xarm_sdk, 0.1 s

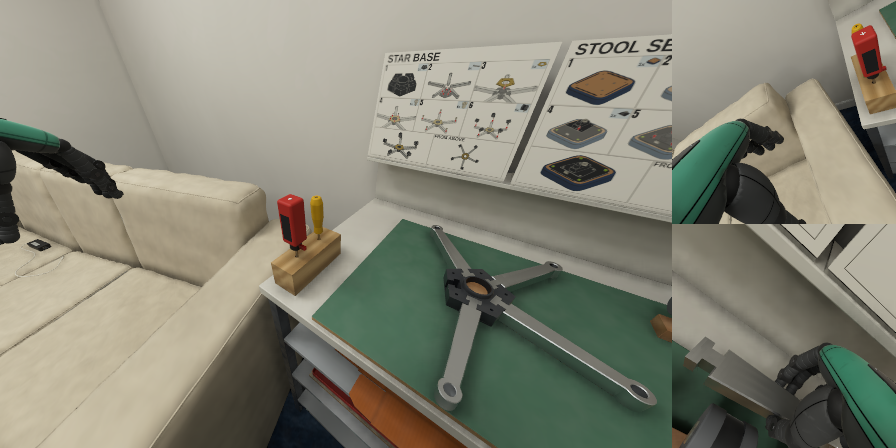R 421 -816 78, 0 0 -100, 80 -60 0, 24, tips 15 27 124, 24 66 125, 6 66 125, -10 40 59, -21 40 54. L 457 363 285, 0 -1 -100, -98 20 0, 96, tips 15 12 123, 21 -106 124, 4 -106 125, -13 -107 122, -28 -104 102. Base. Head 0 20. Camera 193 0 432, 84 0 -54, 0 -100 0
right.set_servo_cartesian([421.0, -815.9, 78.3, -179.9, -0.2, 53.2])
right.set_gripper_position(216)
right.move_thumb(15.3, 26.7, 124.1)
right.move_index(24.1, 66.3, 125.2)
right.move_middle(6.5, 66.0, 124.9)
right.move_ring(-9.8, 40.0, 59.5)
right.move_little(-21.3, 39.7, 53.7)
left.set_servo_cartesian([457.3, 362.8, 285.2, 179.9, -0.5, -101.3])
left.set_gripper_position(850)
left.move_thumb(15.1, 12.0, 123.1)
left.move_index(21.1, -105.7, 124.2)
left.move_middle(4.0, -106.2, 125.3)
left.move_ring(-12.5, -106.9, 121.5)
left.move_little(-28.1, -104.4, 102.2)
base.move(0.0, 0.0, 0.0)
head.move(0.1, 20.2)

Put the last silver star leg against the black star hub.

right.set_servo_cartesian([420.5, -815.6, 80.8, -179.7, -0.2, 53.2])
right.set_gripper_position(87)
right.move_thumb(17.4, 47.1, 118.1)
right.move_index(22.7, 56.6, 122.5)
right.move_middle(5.7, 57.5, 122.1)
right.move_ring(-9.9, 40.5, 58.3)
right.move_little(-21.2, 40.5, 52.5)
left.set_servo_cartesian([457.4, 363.1, 284.9, 179.9, -0.5, -101.3])
